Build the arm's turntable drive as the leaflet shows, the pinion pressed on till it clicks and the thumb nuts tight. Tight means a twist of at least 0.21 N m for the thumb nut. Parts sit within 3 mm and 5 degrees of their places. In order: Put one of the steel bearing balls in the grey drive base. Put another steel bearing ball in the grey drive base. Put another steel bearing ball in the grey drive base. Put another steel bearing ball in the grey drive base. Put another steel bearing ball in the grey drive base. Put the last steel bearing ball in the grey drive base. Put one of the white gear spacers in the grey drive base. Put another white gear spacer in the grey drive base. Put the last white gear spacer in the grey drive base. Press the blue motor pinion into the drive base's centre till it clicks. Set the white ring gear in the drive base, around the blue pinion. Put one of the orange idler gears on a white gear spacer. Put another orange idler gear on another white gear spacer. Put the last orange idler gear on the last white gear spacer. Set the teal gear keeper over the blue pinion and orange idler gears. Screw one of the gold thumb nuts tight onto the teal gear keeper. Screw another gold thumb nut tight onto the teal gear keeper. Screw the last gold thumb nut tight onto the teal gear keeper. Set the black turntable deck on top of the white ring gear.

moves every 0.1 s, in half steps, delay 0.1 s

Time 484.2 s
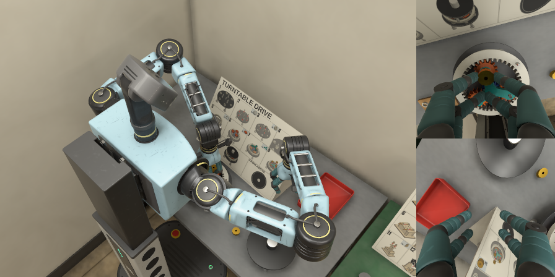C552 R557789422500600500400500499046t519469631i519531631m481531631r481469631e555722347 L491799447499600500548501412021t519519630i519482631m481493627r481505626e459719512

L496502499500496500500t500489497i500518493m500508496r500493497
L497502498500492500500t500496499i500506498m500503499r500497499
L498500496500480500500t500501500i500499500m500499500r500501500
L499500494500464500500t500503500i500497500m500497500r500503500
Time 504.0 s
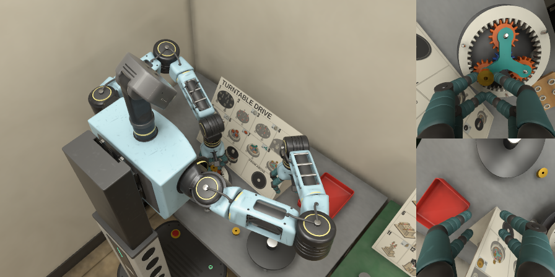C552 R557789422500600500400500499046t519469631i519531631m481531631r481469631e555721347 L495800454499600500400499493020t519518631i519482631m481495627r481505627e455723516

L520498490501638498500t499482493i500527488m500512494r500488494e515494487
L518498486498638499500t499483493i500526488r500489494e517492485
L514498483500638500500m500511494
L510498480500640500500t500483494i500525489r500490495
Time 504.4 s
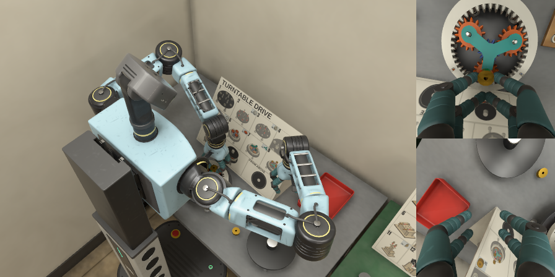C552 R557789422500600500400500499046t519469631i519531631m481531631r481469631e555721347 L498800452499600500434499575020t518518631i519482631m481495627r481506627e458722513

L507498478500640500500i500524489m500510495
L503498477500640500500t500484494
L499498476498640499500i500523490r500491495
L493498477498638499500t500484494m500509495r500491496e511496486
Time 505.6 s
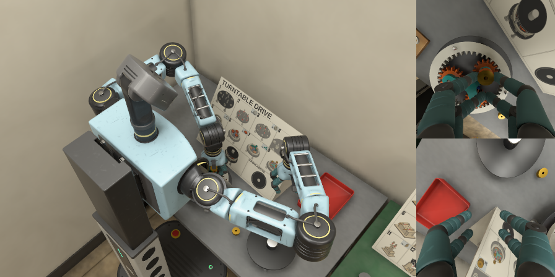C552 R557789422500600500400500499046t519469631i519531631m481531631r481469631e555722347 L495800445501600500600499494021t519518631i519482631m481494627r481506627e462721509

L478500508500640500500t500486495i500521492m500507497r500494497
L480498512500632500500i500520492m500506497
L485498509500594500500t500487495r500495497
Li499519492m500505497
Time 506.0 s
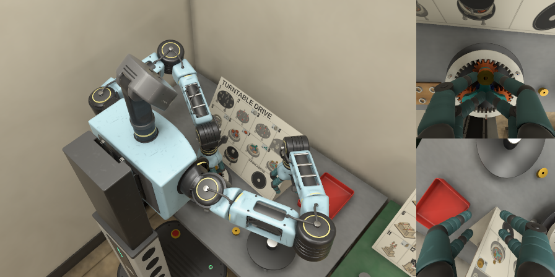C552 R557789422500600500400500499046t519469631i519531631m481531631r481469631e555722347 L492800446501600500566499425021t519518631i519481631m481494627r481506627e460720511

Lt500488496r500495498
hold
Lt500487495i499521491m500507497r500494497
hold
Lt500493498i500511497m500503499r500497499
L497500500500496500500t499500500i500499500m500499500r500501500
L498500499500488500500t500502500i500498500m500498500r500502500
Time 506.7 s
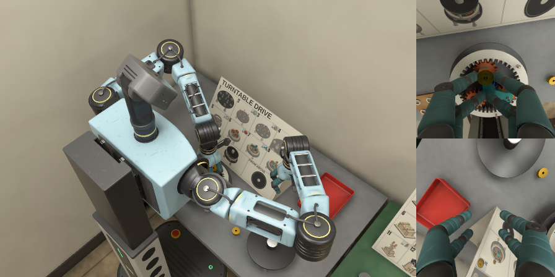C552 R557789422500600500400500499046t519469631i519531631m481531631r481469631e555722347 L491800447500600499555499417021t519518631i519481631m481494627r481506627e459720512

L498500496500476500500t500504500i500496500m500496500r500504500
L502498494500446500500t500504500i500496500m500496500r500504500e507498491
L509498492500408500500i500497500
L515498491501376498500t500501500i500500499m500492502r500508502
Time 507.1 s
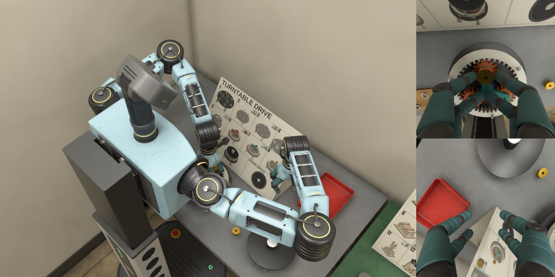C552 R557789422500600500400500499046t519469631i519531631m481531631r481469631e555723347 L492800446500600500571500430030t519523631i519477632m481490628r481511627e460720511

L517500491500358500500t500499500m500490503r500509503
L521500493500352500500m500491503r500509503
L521500499500350500500m500494502r500506502e510506490
L521498506500350500500m500496501r500504501e506502492
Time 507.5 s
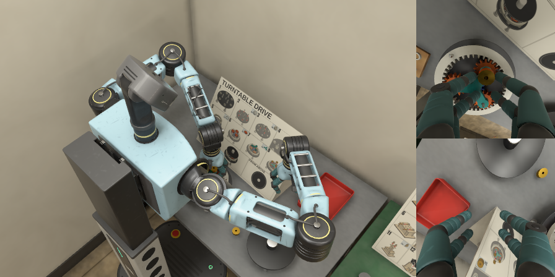C552 R557789422500600500400500499046t519469631i519531631m481531631r481469631e555723347 L494800445500600500600500493029t519523631i519477631m481482630r481518630e461721510

Re500494503 L517500511500352500500e504500495
L515500514500352500500
L512498517501352498500
L507500521501350498500
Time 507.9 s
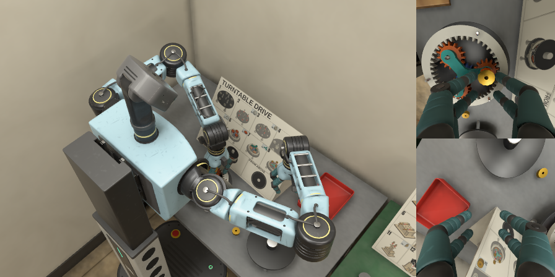C552 R557789422500600500400500499046t519469631i519531631m481531631r481469631e555722347 L498800446500600500570500572029t519522631i519477631m481478631r481522631e462722509

L503500522500350500500e489502511
L497500523500350500500
L493498522500352500500
L488498521500352500500
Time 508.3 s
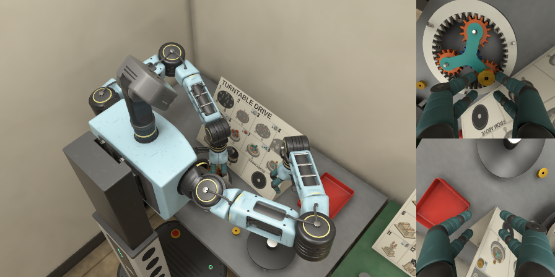C552 R557789422500600500400500499046t519469631i519531631m481531631r481469631e555722347 L500800450500600500489500599029t519522631i519477631m481478631r481522631e460722511

L484498518500350500500e482498516
L480500515500350500500
L479500511500350500500
L475500506500352500500
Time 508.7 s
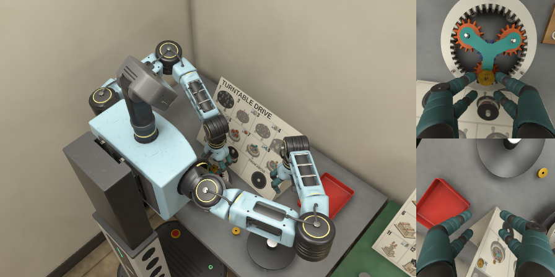C552 R557789422500600500400500499046t519469631i519531631m481531631r481469631e555722347 L498800453499600500417500555029t519522631i519477631m481478631r481522631e457722514

L474498500500350500500
L475498496500350500500e492502507
L476500491500350500500
L479500488500352500500
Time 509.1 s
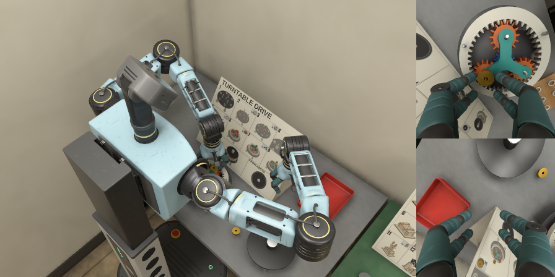C552 R557789422500600500400500499046t519469631i519531631m481531631r481469631e555722347 L494800453500600500404499471029t519522631i519477631m481478631r481522631e455723516

L482500484500352500500
L487498485500378500500e504506498
Re500498503 L490500490500422500500
hold
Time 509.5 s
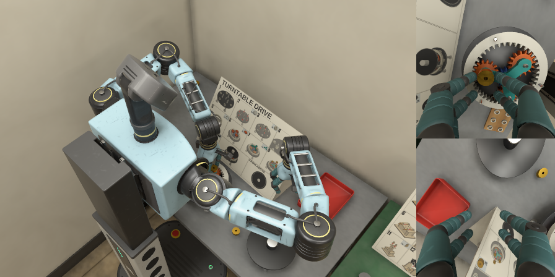C552 R557789422500600500400500499046t519469631i519531631m481531631r481469631e555722347 L491800451500600499458499409029t519522631i519477631m481478631r481522631e455725516

L497500498
hold
hold
Lt500494500i500504500m500505500r500496500
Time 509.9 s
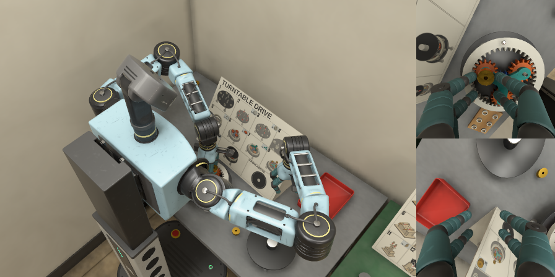C552 R557789422500600500400500499046t519469631i519531631m481531631r481469631e555722347 L491800451500600499472499404029t519522631i519477631m481478631r481522631e455725516

L497500500500502500500
L497500500500504500500t500494500i500504500m500505500r500496500
L497500500500506500500t500500499i500499500m500505500r500496500
L498500503500512500500t500498499i500501500m500501500r500498500
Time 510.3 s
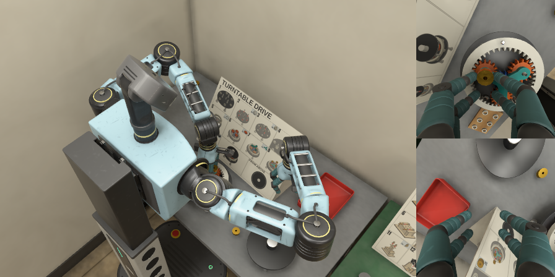C552 R557789422500600500400500499046t519469631i519531631m481531631r481469631e555722347 L491800450500600499471499404024t519519632i519479631m481483631r481518631e455725516

L499500504501526498500t500486495i500519494m500516494r500484494
L503500510501564498500t500475489i500535483m500531483r500469483e498488503
Re502504501 L507500513500602500500t500468482i500543471m500538472r500462473
L512498517500630500500t500471484i500541474m500527480r500473481
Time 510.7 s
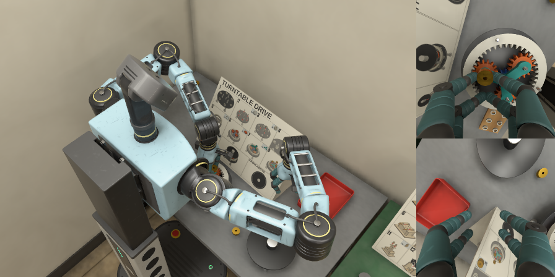C552 R557789422500600500400500499046t519469631i519531631m481531631r481469631e555721347 L491800451500600500450500413020t519517631i519481631m481495627r481506627e455725516

L516498515500642500500t500474486i500538477m500523483r500477484
L520498510500646500500t500475487i500537478m500522484r500478485e504492495
Re502496501 L522498504500648500500t500475488i500536479m500521485r500479486e507492491
L523498500500648500500t500476488m500521486e514490488
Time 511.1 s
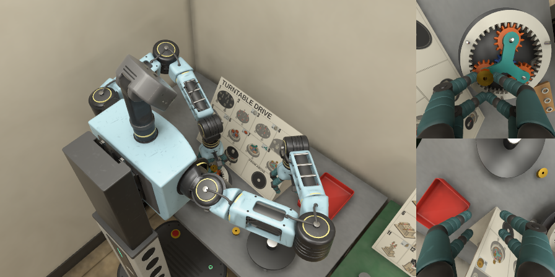C552 R557789422500600500400500499046t519469631i519531631m481531631r481469631e555723347 L494800454499600500401499488020t519517630i519481631m481496627r481506627e455723516

Re500492503 L522498494500648500500i500535480e517492488
L521498489498648499500e517496485
L518498484498648499500e517498485
L515498481498648499500
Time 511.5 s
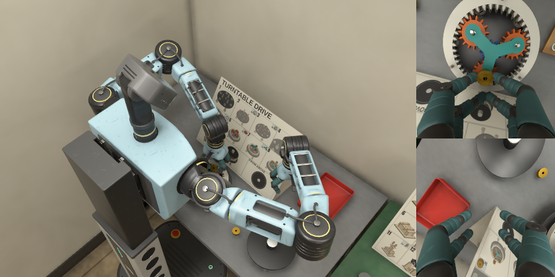C552 R557789422500600500400500499046t519469631i519531631m481531631r481469631e555722347 L498800453499600500420499560020t519517631i519481631m481496627r481506627e457722514

L510498477500648500500
L505498474500646500500
L499498472500646500500
L494498472498646499500e513496487
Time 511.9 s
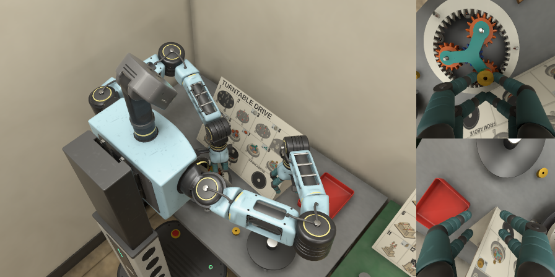C552 R557789422500600500400500499046t519469631i519531631m481531631r481469631e555721347 L500800450499600501494499600020t519517631i519481631m481496627r481506627e460722511

L490498474498648499500e511490486
Re500500503 L483498476500648500500
L480498480500646500500i500536479m500521485
L478498486500636500500
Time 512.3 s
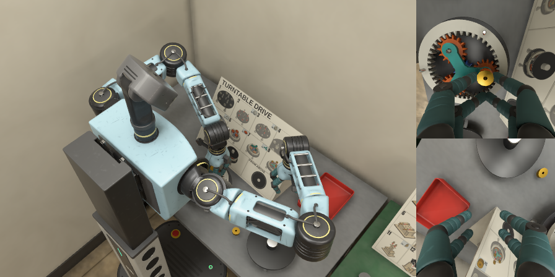C552 R557789422500600500400500499046t519469631i519531631m481531631r481469631e555722347 L498800446500600501572500569020t519517631i519481631m481496627r481506627e462721509

L477498490500622500500
L479498494500604500500
L481498495500590500500
L484498498500574500500t498474487i501537478m500522484r500477485
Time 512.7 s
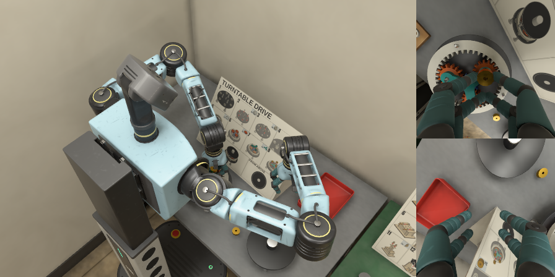C552 R557789422500600500400500499046t519469631i519531631m481531631r481469631e555722347 L495800445500600501600500507020t520517630i519481631m481496627r481506627e462721509

L485498493500560500500
L489498491500538500500
hold
L493498489497508500500t498475488i501535479m500522485r500478485
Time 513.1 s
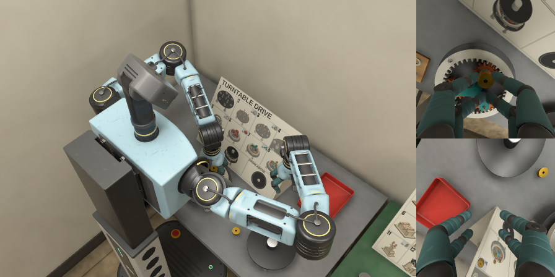C552 R557789423500600500400500499046t519469631i519531631m481531631r481469631e555722347 L494800446501600501597500476018t520517630i519483630m481496627r481506627e461721510

hold
Li501535479
L493498489i501535479
L493498489500508500500i501535479
L490498490500518500500i502535479
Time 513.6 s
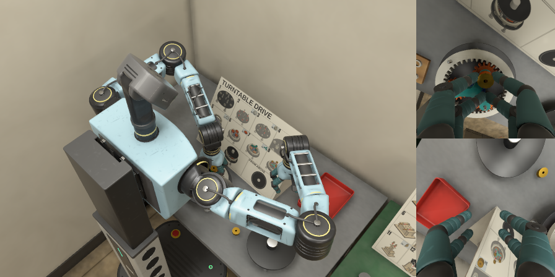C552 R557789422500600500400500499046t519469631i519531631m481531631r481469631e555722347 L494800446500600500597500474018t520517630i519483630m481496627r481506627e461721510

L489498491500524500500i502535479
L489498491500520500500i502535479
L491498493499514502500i502535479
Li502536479
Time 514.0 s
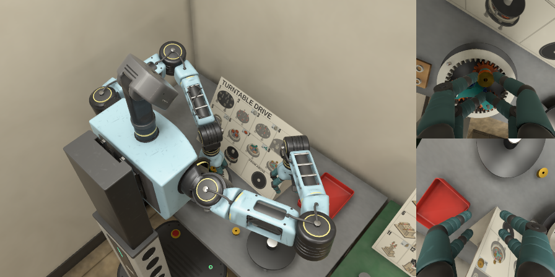C552 R557789422500600500400500499046t519469631i519531631m481531631r481469631e555722346 L494800446501600501593500464019t519517630i519482630m481496627r481506627e461721510

Li502536479
Li502536479
Li502536478m500522484
Li502536478
Li502536478
L492498497500510500500i502536478
L491498495500520500500i502536478
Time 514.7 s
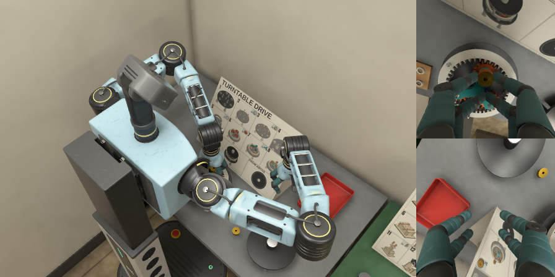C552 R557789422500600500400500499046t519469631i519531631m481531631r481469631e555722347 L493800446500600500592500462019t519517630i519482630m481496627r481506627e461721510

L491498495500522500500i502536478
L492498497498516499500i502536478
Li502536478
Li502536478
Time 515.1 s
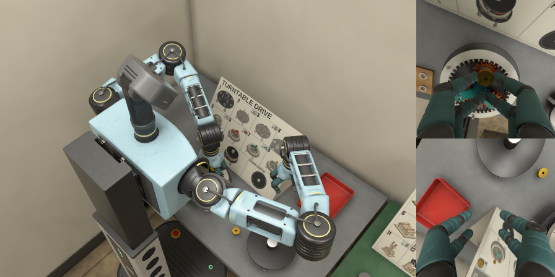C552 R557789422500600500400500499046t519469631i519531631m481531631r481469631e555722347 L493800446500600500588500452019t519517630i519482630m481496627r481506627e461721510

L494498498500502500500i502536478
Li502536478
Li502536478
Li502536478
L494498498500506500500i502536478
L491498498500518500500i502536478r500477485
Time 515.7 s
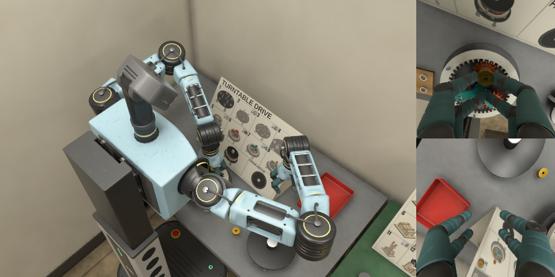C552 R557789422500600500400500499046t519469631i519531631m481531631r481469631e555722347 L493800446500600500587500451019t519517631i519482630m481496627r481506627e461721511

L491498498500522500500i502536478
L493498499500520500500i502536478
Li502536478
L494498498i502536478
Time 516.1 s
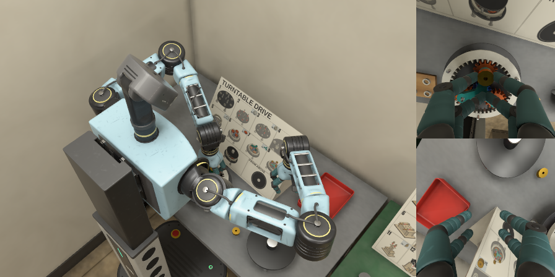C552 R557789422500600500400500499046t519469631i519531631m481531631r481469631e555722347 L493800446500600500582500443019t519517631i519482630m481496627r481506627e460721511

L494498498500504500500i503536478
Li503536478
Li503537477
Li503537477
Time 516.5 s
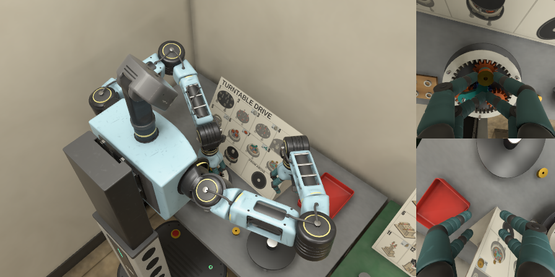C552 R557789422500600500400500499046t519469631i519531631m481531631r481469631e555722347 L492800446500600500581500441020t519517631i519482630m481496627r481506627e460721511

L494498498500502500500i503537477
L493498499500512500500i503537477e500494500
L493498499500522500500i503537477
L492498501500522500500i503537477
L493498499500516500500i503537477
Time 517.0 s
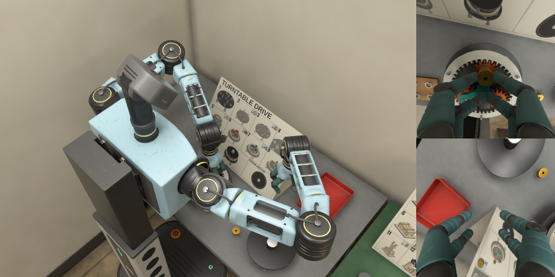C552 R557789422500600500400500499046t519469631i519531631m481531631r481469631e555721347 L492800446500600500578500437020t519517631i519482630m481496627r481506627e460720511

L494498501500510500500i503537477
Li503537477
Li503537477
Li503537477
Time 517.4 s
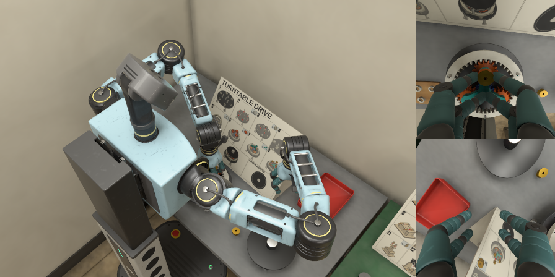C552 R557789422500600500400500499046t519469631i519531631m481531631r481469631e555721347 L492800446500600500573499432020t519517631i519482630m481496627r481506627e460720511

Li503537477
Li503537477
Lt499486495i502520491m500512493r500488493
Lt500499500i500499500m500501500r500501500
Lt500502500i500498500m500498500r500502500
Lt500504500i500496500m500496500r500504500
L496500499
hold
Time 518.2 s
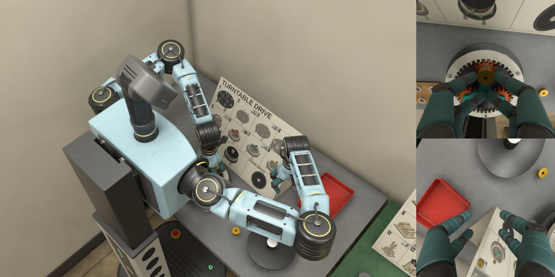C552 R557789422500600500400500499046t519469631i519531631m481531631r481469631e555721347 L492800446500600500573499431026t520521631i519479631m481493627r481508627e460720511

Li500501500
Lm500493502r500506502
L497498500t499500500i500501500m500490503r500509503
L497496500m500490503r500509503
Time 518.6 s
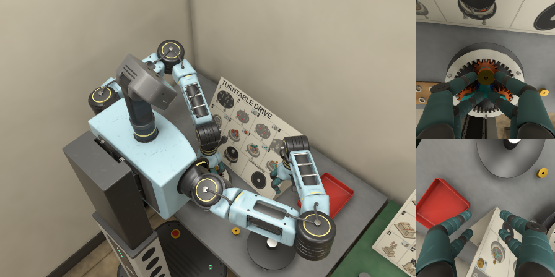C552 R557789422500600500400500499046t519469631i519531631m481531631r481469631e555721347 L492800446500600500573500431028t520522631i519478631m481488628r481513628e460720511

L497490500m500492502r500507502
L497480500r500505502
L498462499500484500500m500497501r500503501
L498442499500460500500
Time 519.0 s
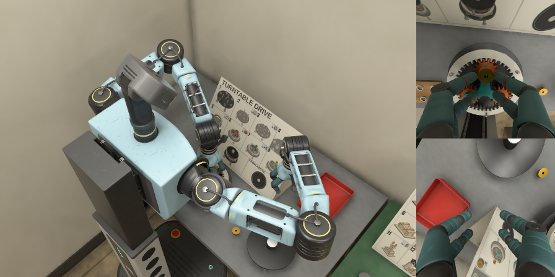C552 R557789422500600500400500499046t519469631i519531631m481531631r481469631e555721347 L492798446500600500573500431028t519522631i519478631m481479630r481521631e460719511

L498422499502432501500e490458500
L497406500502412501500e486448499
L497396500500400503500m500499500e482446501
L498390503500394503500r500501500e477442500
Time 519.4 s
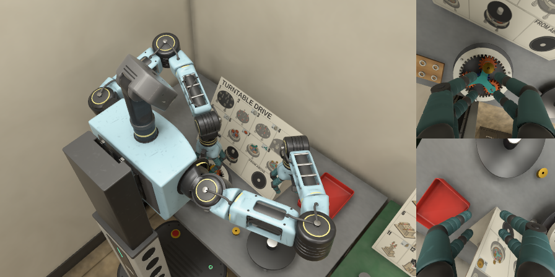C552 R557789422500600500400500499046t519469631i519531631m481531631r481469631e555721347 L492785446500600500594500465028t519522631i519478631m481478631r481522631e458713512

L497390510500392503500e473444502
L495390519500392503500e463440504
L493398535499392502500e450444512
L491408554499392502500e437450519
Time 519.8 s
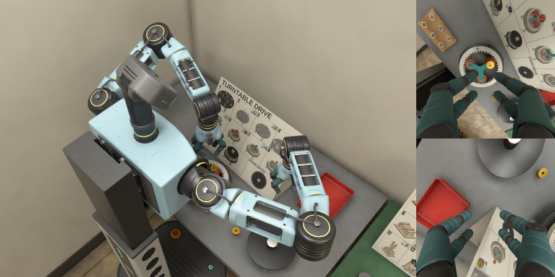C552 R557789422500600500400500499046t519469631i519531631m481531631r481469631e555722347 L492766448499600500596501527028t519522631i519478631m481477631r481523631e453703513

L490424574499392502500e429462526
L491440589498392503500e423474531
L494456602498392503500e421482529
L497470607499392502500e423490526
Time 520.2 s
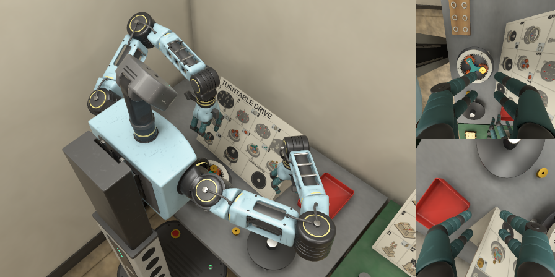C552 R557789422500600500400500499046t519469631i519531631m481531631r481469631e555721347 L491754460499600498562502578028t519522631i519478631m481477631r481523631e441696517

L499480611499392502500e429496523
L499488611500392503500e436500521
L501492612499392502500e442502516
L502496614500392500500e447502512
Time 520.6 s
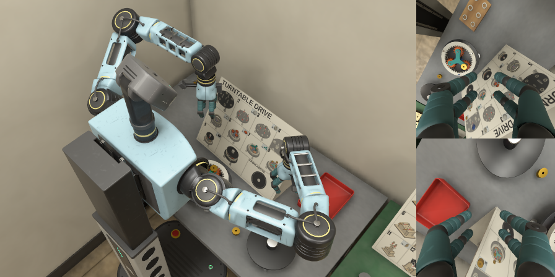C552 R557789422500600500400500499046t519469631i519531631m481531631r481469631e555721347 L492750481500600496496504600028t519522631i519478631m481477631r481523631e426695523

L505496613500392500500e454504510
L505498613500392500500e461504508
L504498612500392500500e468504505
L504498612501392498500e475502503
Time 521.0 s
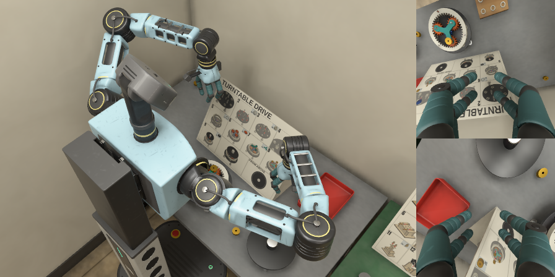C552 R557789422500600500400500499046t519469631i519531631m481531631r481469631e555722347 L494750500502600495438505578028t519522631i519478631m481477631r481523631e419696524

L504500612501392498500e480502502
L504502612501392498500e489502501
L503502594501410498500
L500500558503444500500
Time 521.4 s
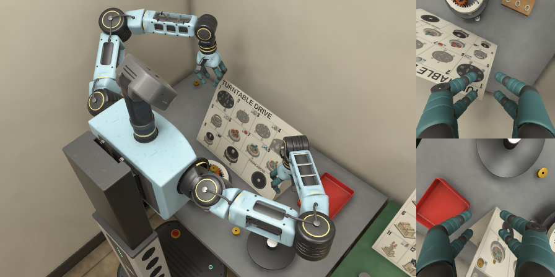C552 R557789422500600500400500499046t519469631i519531631m481531631r481469631e555722347 L495750516504600497406505534028t519522631i519478631m481477631r481523631e416696525

L499500527
hold
hold
hold
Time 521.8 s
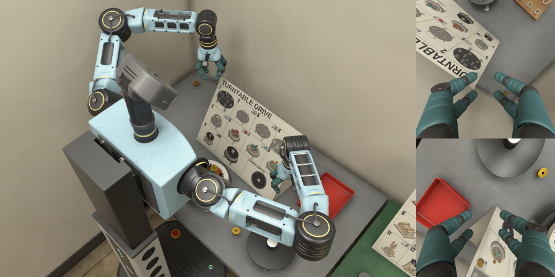C552 R557789422500600500400500499046t519469631i519531631m481531631r481469631e555722347 L495750522505600499402505518028t519522631i519478631m481477631r481523631e416696525

L500506536501466498500
L503514571500430497500
L504526595500402497500e513506503
L504536602501394498500e519508502
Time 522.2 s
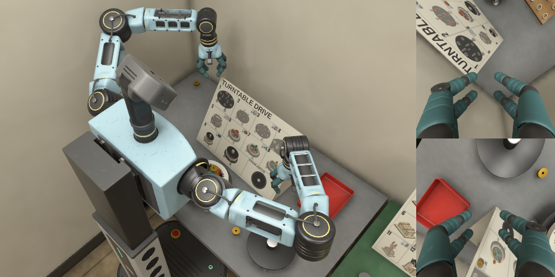C552 R557789422500600500400500499046t519469631i519531631m481531631r481469631e555722347 L496751529506600500400506495028t519522631i519478631m481477631r481523631e416697525

L503544599501392498500e526510503
L504552595501392498500e529516505
L500560591504392498500e531520506
L495568588504394498500
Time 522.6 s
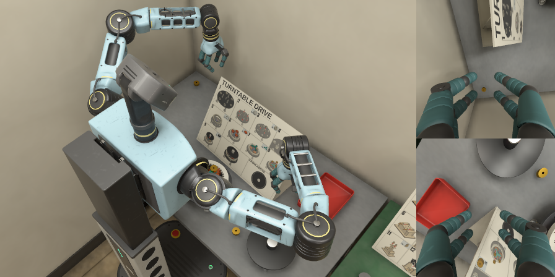C552 R557789422500600500400500499046t519469631i519531631m481531631r481469631e555722347 L498759546505600502423505437028t519522631i519478631m481477631r481523631e420699526

L486574583504398498500e521542512
L475578580504408498500e515548514
L461588576504436498500e502550517
L450596573503466500500
